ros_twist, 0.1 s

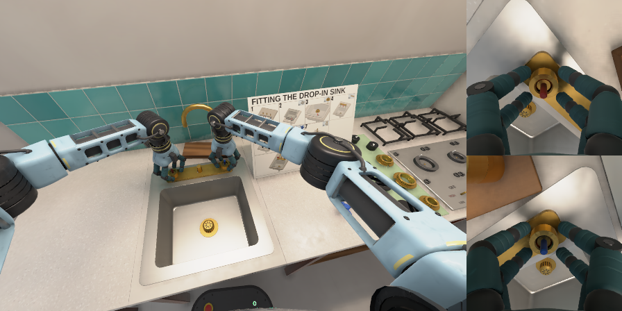R 559 -11 916, 0 0 -100, -41 -91 0, 31, tips 18 -23 131, 19 24 131, -19 23 131, -19 -24 131. L 535 186 916, 0 0 -100, 82 -58 0, 30, tips 19 23 131, 19 -23 131, -19 -23 131, -19 23 131. Base. Head -5 48. Camera 133 -6 1443, 66 -6 -75, -9 -100 0

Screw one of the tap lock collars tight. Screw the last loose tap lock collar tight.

right_twist: {linear: {x: -0.002, y: 0.005, z: -0.004}, angular: {x: 0.00, y: 0.01, z: 0.04}}
right_gripper: {position: 0.029}
right_thumb: {thumb_x: 0.000, thumb_y: 0.024, thumb_z: -0.005}
right_index: {index_x: 0.000, index_y: -0.031, index_z: -0.005}
right_middle: {middle_x: 0.000, middle_y: -0.033, middle_z: 0.000}
right_ring: {ring_x: 0.000, ring_y: 0.031, ring_z: -0.001}
left_twist: {linear: {x: 0.001, y: 0.004, z: 0.001}, angular: {x: 0.00, y: 0.00, z: 0.00}}
left_gripper: {position: 0.029}
left_thumb: {thumb_x: 0.005, thumb_y: -0.028, thumb_z: 0.001}
left_index: {index_x: 0.000, index_y: 0.025, index_z: -0.003}
left_middle: {middle_x: 0.000, middle_y: 0.030, middle_z: -0.003}
left_ring: {ring_x: 0.000, ring_y: -0.025, ring_z: 0.000}
cmd_vel: {linear: {x: 0.000, y: 0.000}, angular: {z: 0.00}}
head: {pan: 0.00, tilt: 0.00}
